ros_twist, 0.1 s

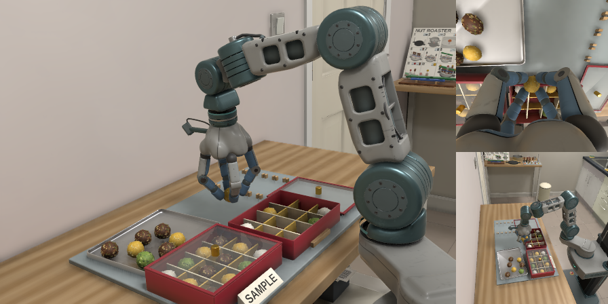R 544 -115 103, 2 -10 -99, -65 -76 7, 28, tips 0 -24 157, 23 0 157, 0 23 157, -23 0 157. Base. Camera -88 697 520, 59 -75 -30, -80 -60 -5

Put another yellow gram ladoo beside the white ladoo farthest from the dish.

twist: {linear: {x: -0.142, y: -0.177, z: -0.004}, angular: {x: -0.01, y: -0.02, z: -0.10}}
gripper: {position: 0.013}
thumb: {thumb_x: 0.000, thumb_y: 0.000, thumb_z: 0.000}
index: {index_x: 0.000, index_y: 0.000, index_z: 0.000}
middle: {middle_x: 0.000, middle_y: 0.000, middle_z: 0.000}
ring: {ring_x: 0.000, ring_y: 0.000, ring_z: 0.000}
cmd_vel: {linear: {x: 0.000, y: 0.000}, angular: {z: 0.00}}
